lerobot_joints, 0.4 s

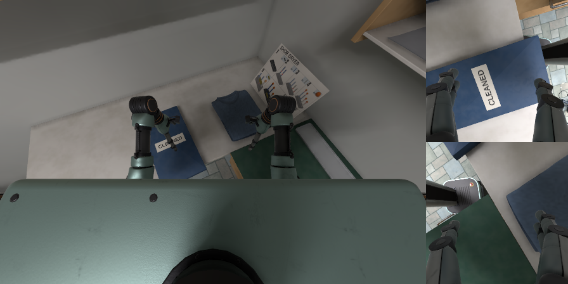R joints 6 1 107 17 -112 11, 438 -187 181, 0 25 -97, 100 -8 -2, 126, tips 0 -75 146, 12 74 146, -12 74 147. L joints 6 2 107 18 -112 11, 438 188 181, 0 -24 -97, -100 -8 2, 126, tips 0 75 146, 12 -74 147, -12 -74 146. Torso joints 901. Base. Head 0 66. Camera 114 -2 819, 41 0 -91, 0 -100 0
{"right_j1.pos": 6.0, "right_j2.pos": 1.4, "right_j3.pos": 106.9, "right_j4.pos": 16.9, "right_j5.pos": -112.1, "right_j6.pos": 10.8, "right_grip.pos": 100, "right_thumb_x.pos": 0.0, "right_thumb_y.pos": -74.9, "right_thumb_z.pos": 145.6, "right_index_x.pos": 11.5, "right_index_y.pos": 73.7, "right_index_z.pos": 146.4, "right_middle_x.pos": -11.5, "right_middle_y.pos": 73.7, "right_middle_z.pos": 146.5, "left_j1.pos": 5.7, "left_j2.pos": 2.1, "left_j3.pos": 107.0, "left_j4.pos": 17.6, "left_j5.pos": -111.6, "left_j6.pos": 11.3, "left_grip.pos": 100, "left_thumb_x.pos": 0.0, "left_thumb_y.pos": 75.4, "left_thumb_z.pos": 145.7, "left_index_x.pos": 11.5, "left_index_y.pos": -74.0, "left_index_z.pos": 146.7, "left_middle_x.pos": -11.5, "left_middle_y.pos": -74.3, "left_middle_z.pos": 146.4, "t1.pos": 900.6, "forward.pos": 0.0, "left.pos": 0.0, "turn_left.pos": 0.0, "pan.pos": 0.0, "tilt.pos": 65.8}

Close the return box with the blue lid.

{"right_j1.pos": 5.9, "right_j2.pos": 1.3, "right_j3.pos": 107.1, "right_j4.pos": 16.8, "right_j5.pos": -112.1, "right_j6.pos": 10.8, "right_grip.pos": 100, "right_thumb_x.pos": 0.0, "right_thumb_y.pos": -76.0, "right_thumb_z.pos": 145.2, "right_index_x.pos": 11.5, "right_index_y.pos": 72.9, "right_index_z.pos": 147.1, "right_middle_x.pos": -11.5, "right_middle_y.pos": 73.9, "right_middle_z.pos": 146.4, "left_j1.pos": 5.7, "left_j2.pos": 2.1, "left_j3.pos": 107.1, "left_j4.pos": 17.6, "left_j5.pos": -111.6, "left_j6.pos": 11.3, "left_grip.pos": 100, "left_thumb_x.pos": 0.0, "left_thumb_y.pos": 76.0, "left_thumb_z.pos": 145.3, "left_index_x.pos": 11.5, "left_index_y.pos": -73.3, "left_index_z.pos": 146.9, "left_middle_x.pos": -11.5, "left_middle_y.pos": -73.8, "left_middle_z.pos": 146.4, "t1.pos": 900.6, "forward.pos": 29.4, "left.pos": 43.1, "turn_left.pos": 12.4, "pan.pos": 0.0, "tilt.pos": 65.8}
